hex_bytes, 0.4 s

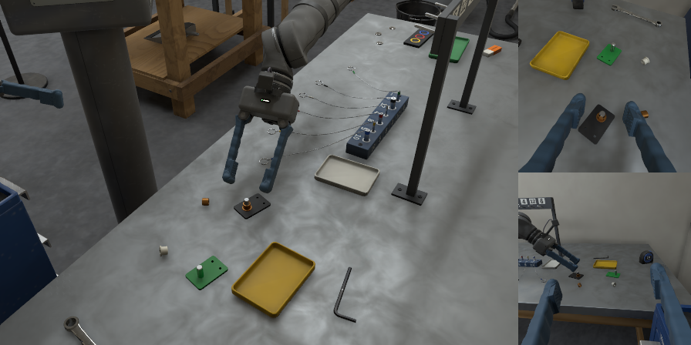R -404 437 688, 89 7 -45, -43 -15 -89, 124. L -33 561 651, -28 67 -69, -92 1 39, 55. Camera 1486, -2 64 77, 100 2 0

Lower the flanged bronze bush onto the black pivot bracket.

8008008008008008000007077F952E8008008008F4
